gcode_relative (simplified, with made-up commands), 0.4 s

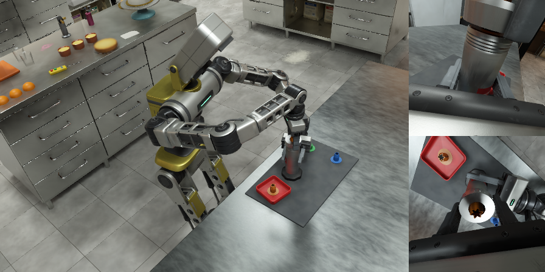R 465 20 184, 0 0 -100, -59 81 0, 58. L 468 1 102, 17 -98 -8, -99 -17 0, 51. Base. Camera 825 -1008 1157, -45 61 -65, 85 51 -12

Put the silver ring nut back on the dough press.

T1 G91 G1 X0.1 Y-0.1 Z-9.2 A0.0 B0.0 C0.0 S48.5
T2 G91 G1 X0.0 Y0.0 Z0.0 A0.0 B0.0 C0.0 S41.4
